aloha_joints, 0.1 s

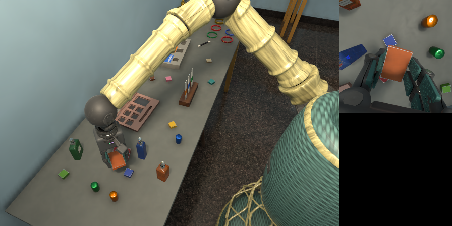R joints 131 4 53 91 -44 -65 109, 709 149 87, 0 0 -100, 74 68 0, 45. Torso joints 422. Camera 395 515 795, 21 -64 -74, -95 -31 0
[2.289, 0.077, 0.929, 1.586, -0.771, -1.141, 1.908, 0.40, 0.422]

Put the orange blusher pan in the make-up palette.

[2.269, 0.150, 0.921, 1.586, -0.818, -1.170, 1.760, 0.37, 0.422]
